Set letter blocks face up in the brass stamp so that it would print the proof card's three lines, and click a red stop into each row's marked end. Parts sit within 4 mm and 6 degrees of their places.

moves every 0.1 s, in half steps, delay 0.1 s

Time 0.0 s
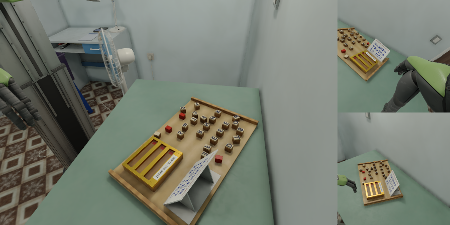C540 R409566333500600500587500451096t515488623i521606624m504606625r487607622e359456316

hold
B505500500
B517500500
B530500500
B534500500
B526500500
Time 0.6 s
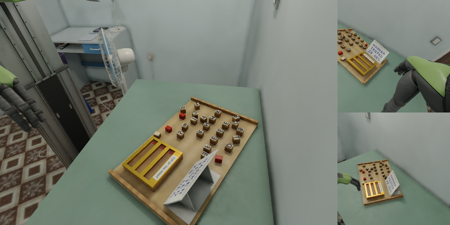C540 R418566328500600500587500451096t515488623i521606624m504606625r487607622e368456311

hold
B501500506
B498500514
B499500524
R510502498 B499500533
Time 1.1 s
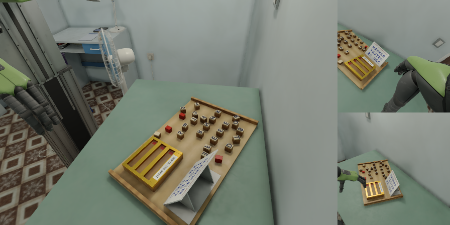C540 R422565329500600500589500455096t515488623i521606624m504606625r487607622e375456310

B500500542
B501500550
B501500556
B500500562
R500498502 B499500568
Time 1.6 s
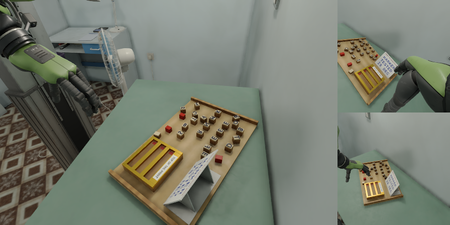C540 R444566342500600500596500473096t515488623i521606624m504606625r487607622e400456314

B500500572
B500500576
B500500579
B500500581
R497498503 B500500582
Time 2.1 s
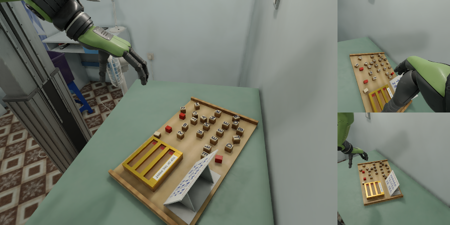C540 R468566368500600500600500502096t515488623i521606624m504606625r487607622e433456330

B500500581
B500500579
B500500577
B500500573
B500500569
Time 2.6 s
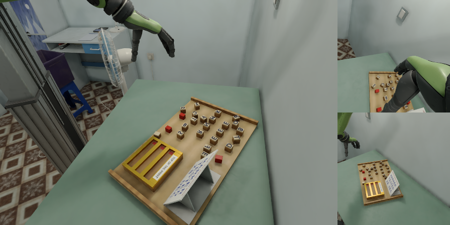C540 R483566402500600500595500531096t515488623i521606624m504606625r487607622e461455355

B500500563
B500500557
B500500550
B500500542
B500500534
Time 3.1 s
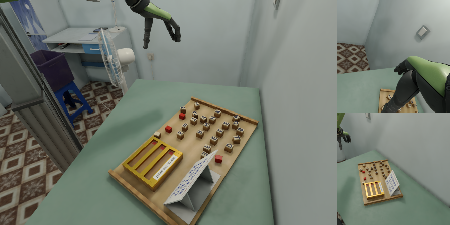C540 R487566427500600500587500550096t515488623i521606624m504606625r487607622e476455376

R500500497 B500500526
B500500517
hold
R499500498
hold
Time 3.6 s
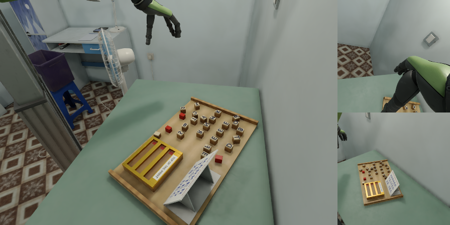C540 R487566433500600500584500555096t515488623i521606624m504606625r487607622e479456382

hold
hold
hold
E496500
E479499
E452496
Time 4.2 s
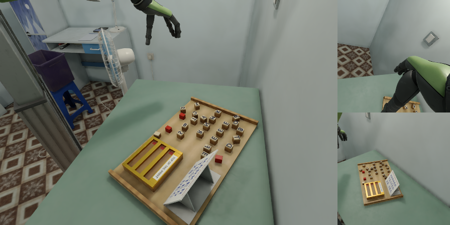C540 R487566433500600500584500555096t515488623i521606624m504606625r487607622e479456381

E420494
E390492
E366491
E351489
E345489
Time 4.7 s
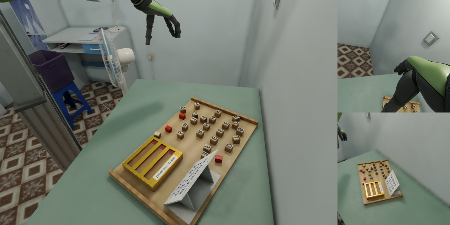C540 R487566433500600500584500555096t515488623i521606624m504606625r487607622e479456381

E350489
E365490
E389492
E420494
E454497
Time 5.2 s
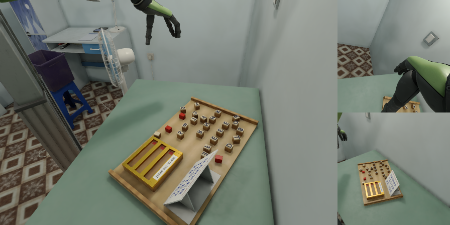C540 R487566433500600500584500555096t515488623i521606624m504606625r487607622e479456381

hold
hold
hold
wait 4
Ri499500500m500491500r500498500
Ri497500500m500470494r500475500
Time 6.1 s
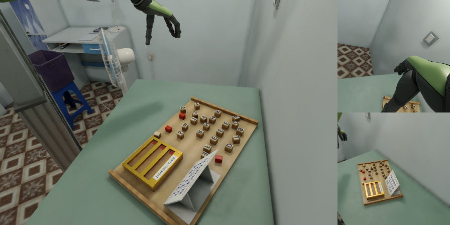C540 R487566433500600500584500555096t515488623i521606624m504606625r487607622e479456381

Ri495500500m501447474r501445484
Ri495500500m502448453r502440459
Rm502468456r503460446
Rr502487462
Rm501499492r501498482
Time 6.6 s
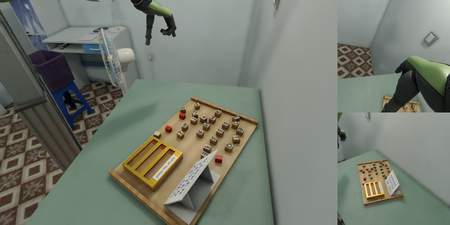C540 R487566433500600500584500555072t515488623i515605624m506544579r490541576e479456381

Rm500500498r500500495
hold
R501504495500502500500t500507502i500487502
R505516481501506502500t500512502i500483502
R511528463501510502500t500511501i500484501
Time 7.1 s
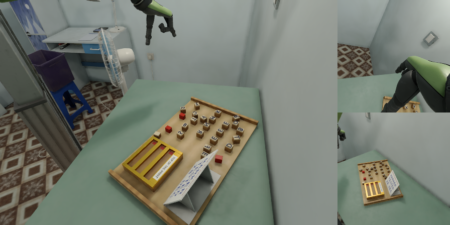C540 R487567432500600500584500554066t515491624i515599625m506544575r490541567e478458379

R516540447502514503500t500511500i500489500
R519552429502518503500t500509500i500489500
R522560414500522504500t500510500i500495500
R520564403500524504500t500511500i500496500
R518564399502524503500t500509500i500497500
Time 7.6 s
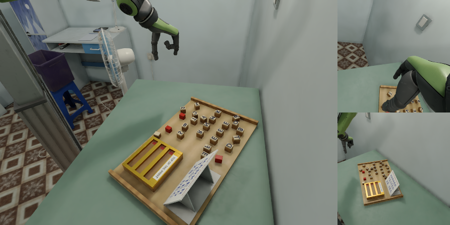C540 R493580414496600502592503539040t515508625i515581626m506544575r490541567e469474356

R515562399503524501500t500501500i500494500m500500499r500500499
R513560398503524501500t501517498i502477496m500500497r500500497
R512558396503524501500t500502500i500499500m500499500r500499500
R509556396503524501500t500502500i500501500m500500501
R506556395502524499500i498512501r500500501
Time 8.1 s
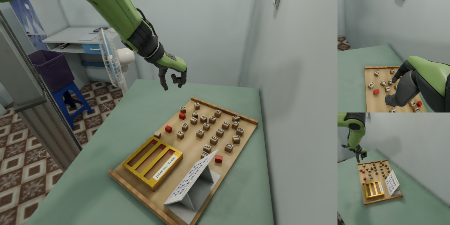C540 R497597385495600506598504517021t516520624i516569625m506543573r490540565e449492338

R504554391502524499500i499505500
R499550394501522497500t500499500
R498544404502520496500
R497538419502518496500
R498530437501514497500
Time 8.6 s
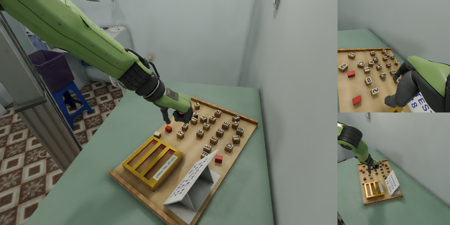C540 R498611357498600510600502497029t515517625i515577625m506544575r490540566e432506332

R497520458499510498500
R499508482
hold
R501500502
hold
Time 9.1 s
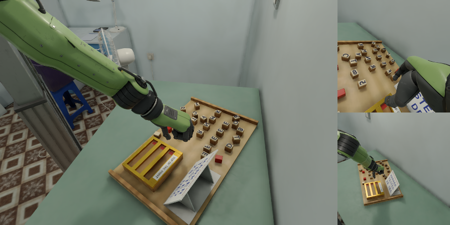C540 R498614350500600510600501491029t515516625i515577625m506544575r490540566e429509332

R500500500
R500500500500504500500
R500500500500510500500
R497502499499518498500
R495502496497526499500
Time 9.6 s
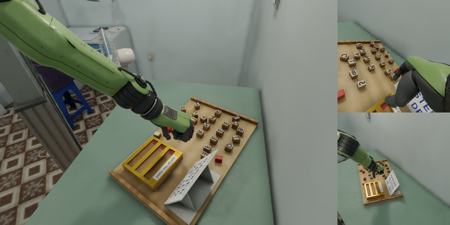C540 R498614350501600509599500486029t515516625i515577625m506544575r490540566e429510332

R493502495496536498500
R488502495497546495500
R480500493496552493500
R476496491495558491500
R474494492494562490500
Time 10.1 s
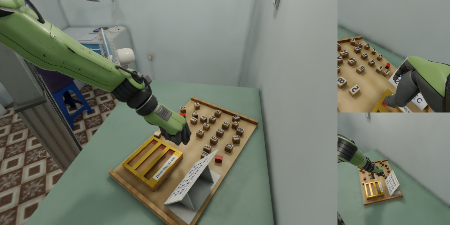C540 R494615348508600505585495448029t515516625i515577625m506544575r490540566e424515333

R470492492493562488500
R467488491493562488500
R465488492493562488500
R464488493493558488500
R467488496493554488500
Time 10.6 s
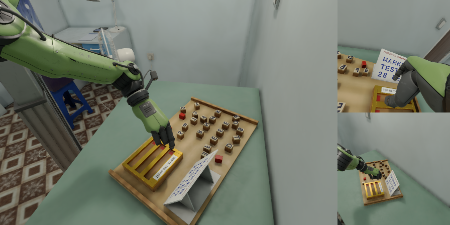C540 R486612345519598491541484410029t515516625i515577625m506544575r490540566e418526337

R473488497493546488500
R478492499495536491500
R483494498495524496500
R493498500496512498500
hold
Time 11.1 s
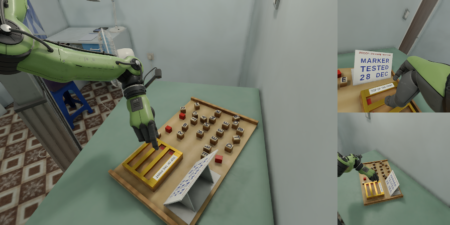C540 R480609344522595480507478403029t515516625i515577625m506544575r490540566e416533341

R500500500
R500500500500498500500
hold
hold
R513500511501500502500
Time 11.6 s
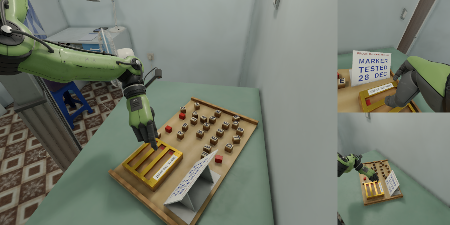C540 R481609343522595480507478403029t515516625i515577625m506544575r490540566e416533341

R529502522502498503500
R547504538504496507500
R560504548506494510500
R576502560509494511500
R586502566511494515500
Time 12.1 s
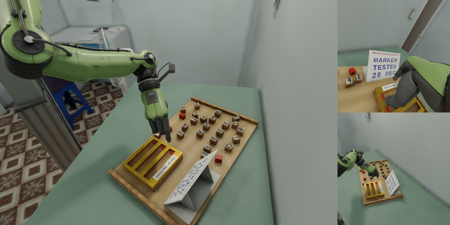C540 R494610355516598485512483402029t515516625i515577625m506544575r490540566e423542351

R591498570512492516500
R591494570513492515500
R584492565513492515500
R573492559512492514500
R558492549510494510500
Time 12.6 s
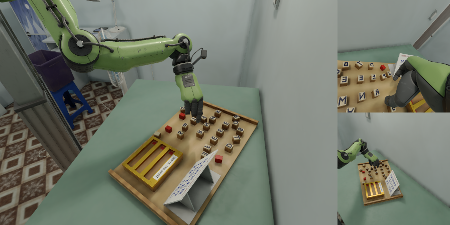C540 R516609373501600497520497402029t515516625i515577625m506544575r490540566e442550373

R542492536509494508500
R523494519
hold
R500500500
hold
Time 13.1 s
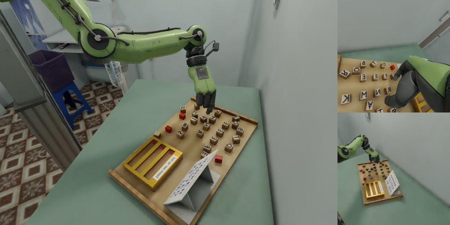C540 R522608378497600502523502403029t515516625i515577625m506544575r490540566e447549379

Rt500506499i500496500
R504506502501494497500i500495500
R506512503502484496500t500506500
R509520504501476495500i500495500
R513526506502468492500t500510498i501489498m500500499r500500499
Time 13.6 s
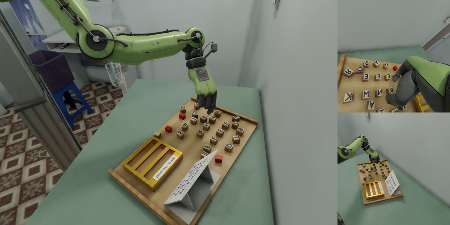C540 R523611379499600503533503406021t515523624i515572625m506544574r490540566e446550378

R515532510503460489500t500501500i500498500m500500499r500500501
R516534512505454488500t501515497i502486497m500500499r500500499
R514534513502456487500t499496501i499504501m500500501r500500501
R511530512503460489500m500500501
R509524511501468490500
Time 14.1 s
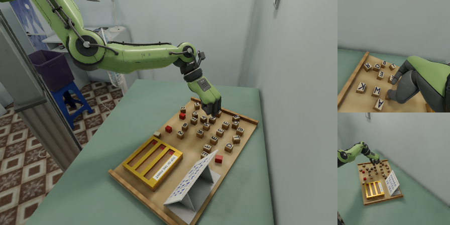C540 R528620382507600507567501426013t515528624i515567625m506544574r490540566e439552374

R505516509502476492500
R503508505501488495500
hold
R500500500500500500500t501500500
hold
R501502502
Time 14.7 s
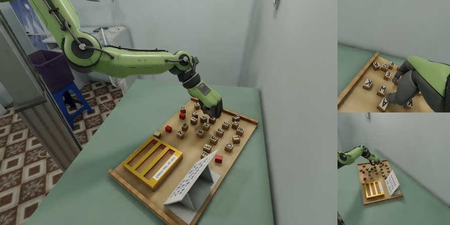C540 R529622383510599509575499434018t515524624i515570625m506544574r490540566e438552373

R510512510501498502500
R519522517504496502500
R518526515
R509526508504498502500
R502520503
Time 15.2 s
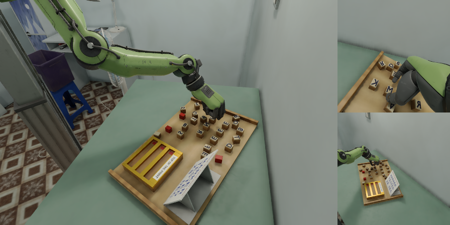C540 R532628386507599511576502435018t515524624i515570625m506544574r490540566e441553379

R498514501t500504500i500496500
R497510499t500505500i500495500
R498508501500500500500
Rt500504500i500495500
Rt499504500i500495500
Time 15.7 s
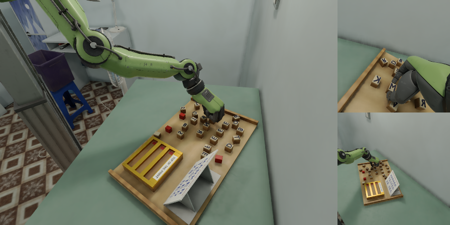C540 R531630386507599512576503435011t515529624i515565625m506544574r490540566e442553381

hold
Rt500503499i500496499
Rt502509497i502490497m500500497r500500497
Rt502516495i502484494
R501498502t502517495m500500497r500500497
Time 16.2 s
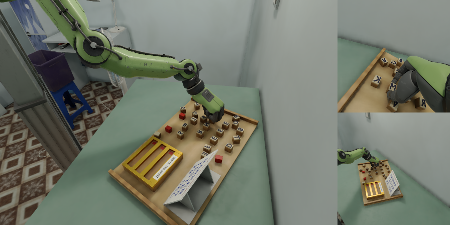C540 R531630386507599512576503435008t515530624i515562625m506544572r490540564e442553381

R501482502t502517495i503484495m500500497r500500497
R499464498496502498500m500500497r500500497
R487452485494502494500m500500497
R471446470493500492500m500500497r500500497
R450450450491500492500
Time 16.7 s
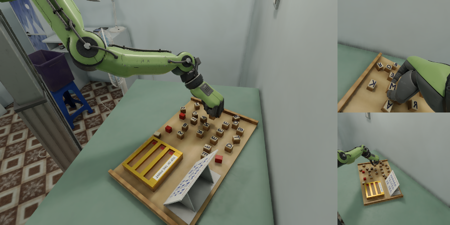C540 R529620383511599508576497435007t515531624i516562625m506544568r490540560e437551372

R433460432492500491500i502484494m500500497r500501497
R428476426493500492500
R430488430495498496500m500500497r500501498
R431496433496498498500
R435498436497498502500
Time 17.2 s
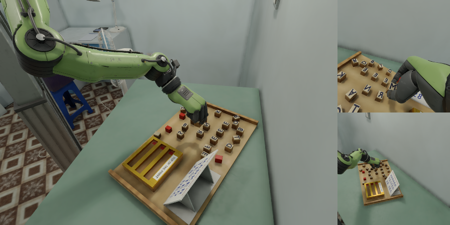C540 R511614364517599503576489436007t515531624i516562625m506544564r490542557e425536346

R436500438498498504500m500501498r500501499
R439500438499498505500
R439498438499498505500
R440498440498498508500
R439502438500498512500
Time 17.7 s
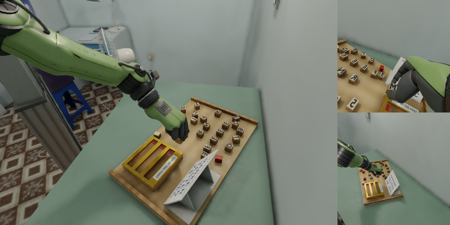C540 R495613346512599501578491438008t515531624i516562625m506545562r490543556e424516333

R435506436501500513500
R433510435500502516500
R433514439502502515500
R443516454503502512500
R458514467501502509500
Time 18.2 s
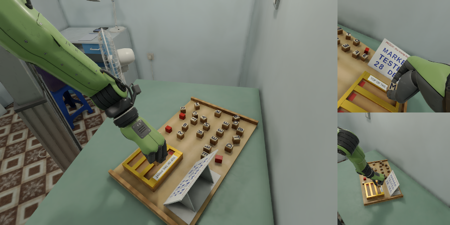C540 R478616330499600503578502437008t515531624i516562625m506545562r490543556e427503330

R476508482
R490502494499500503500
hold
hold
hold
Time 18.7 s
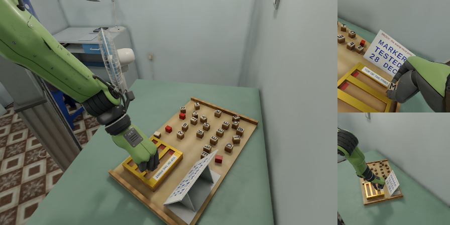C540 R475618328497600503577504437008t515531624i516562625m506545562r490543556e426503329

hold
R499510494519500501500
R498520489532502500500t503517495r500501500
R498522489524502498500
R498520497510500497500
R497514499
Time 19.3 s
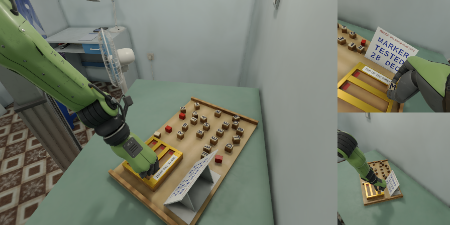C540 R475621327497598519577514438008t516531624i516562625m506545562r490543556e421507329

R500508500499500498500
R504504500
R505502497501500497500
R504502495
R502502496
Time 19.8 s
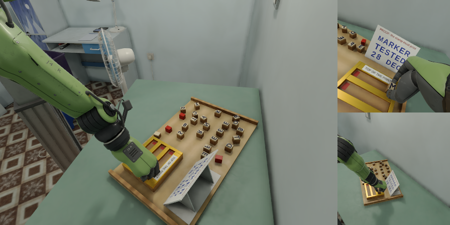C540 R475623326499598519578513438008t516531624i516562625m506545562r490543556e420510330

R501504497
R498506497
R495504496
R495502496
R496502498
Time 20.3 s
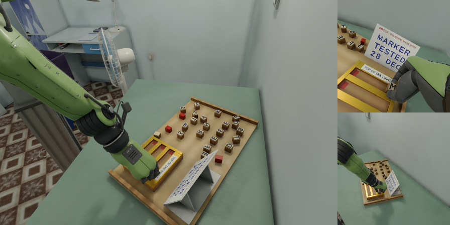C540 R474624326499598519577513438008t516530624i516562625m506545562r490543556e418511330

hold
R499500498500500500500
hold
R500500500t501513496i501489496
R500502500t500505499i500496499
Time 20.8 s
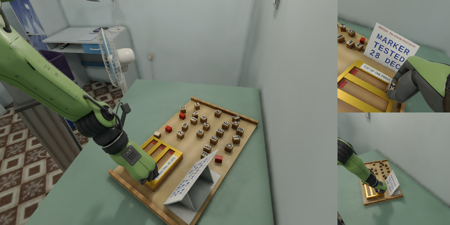C540 R474624325499598519578513438008t516530624i516562625m506545562r490543556e418511330

R501504502t500499500i500501500
Rt500498500i500502500
R500502500t500497500i500503500
Rt500497500i500503500
hold
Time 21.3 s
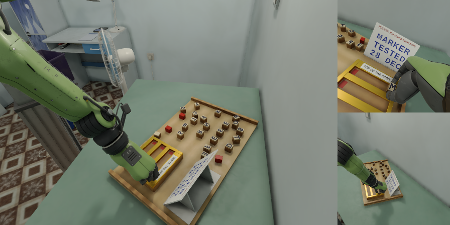C540 R474625325500598519578512438013t516527625i516564625m506545562r490543556e417512330

hold
Ri500502500
R501498502
R500492500
R502484499499500503500t500498500i500503500m500499503r500499502
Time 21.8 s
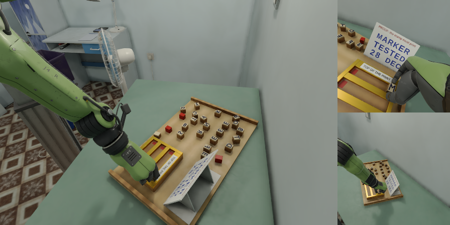C540 R474625326499598519578513438016t516525625i516567625m506545562r490543556e418511330

R502480499500500504500m500499506r500499505
R508478502500494504500m500500507r500499505
R529474506499476505500t499499500i499501500m500500506r500499505
R551470512499456505500m500500506r500499505
R562468520500446504500m500499504r500499504
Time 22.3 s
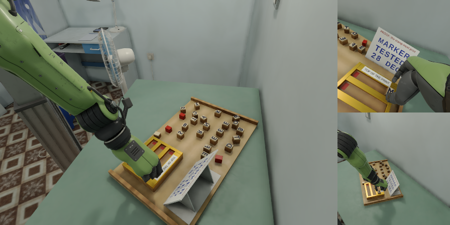C540 R478619326493598518584515448018t515524625i515570625m507544570r490542562e428502330

R563468529501442502500m500500503r500499503
R559468535500442500500
R554466538502444499500r500499501
R549464541502444496500
R548462544503442494500
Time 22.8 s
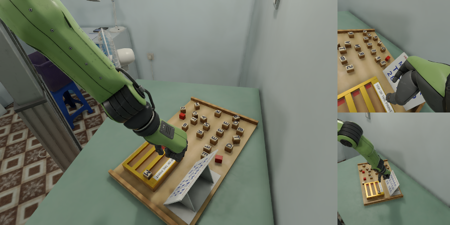C540 R494610335484598512599517499018t515524625i515570625m507544574r490540566e440497333

R546458547503440494500
R545454550503440494500
R543450554504438491500
R539444556504436491500
R536440555505436488500
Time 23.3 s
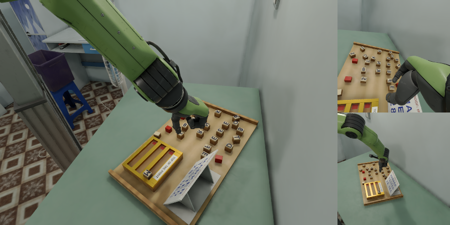C540 R506597348486599506584509554018t515524625i515570625m507544574r490540566e450491338

R534438554505436488500
R529436555505436488500
R528434556504436486500
R526432557504436486500
R526430557504436486500
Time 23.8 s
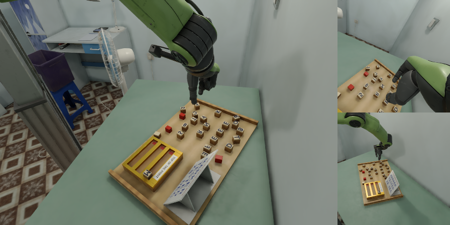C540 R515580363495600503538499593018t515524625i515570625m507544574r490540566e461482346

R523428556504436486500
R520428555504436486500
R520428555503436485500
R519428554503438485500
R516432551502442487500
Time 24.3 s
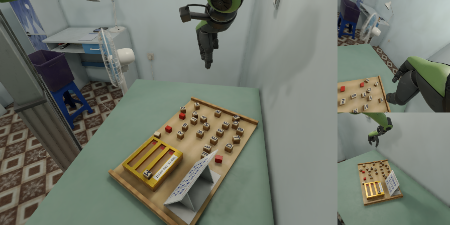C540 R522561379506600507477495597018t515524625i515570625m507544574r490540566e471471359

R513440546503448489500
R509452536501458490500
R508464526502470492500
R504482514502484496500
hold
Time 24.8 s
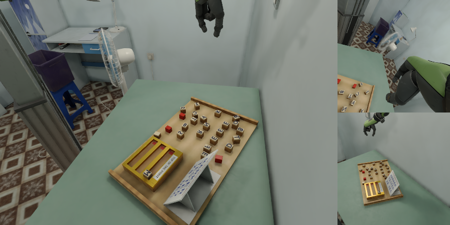C540 R525547389512599512441497580018t515524625i515570625m507544574r490540566e476465368

hold
R500498500500500500500
hold
R498504501
R500512500e500512500
